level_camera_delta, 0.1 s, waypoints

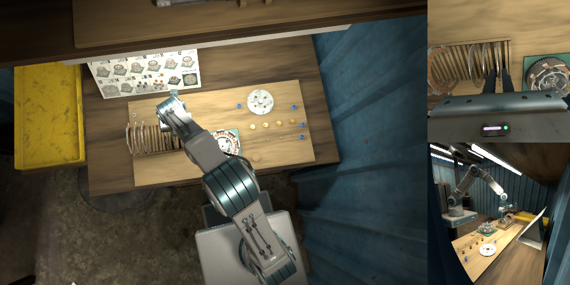R -126 1004 244, 0 100 -1, 99 0 13, 12. Base. Camera 1128, 0 98 19, 100 0 0

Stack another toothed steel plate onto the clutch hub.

R500498499501500499488 B500500500
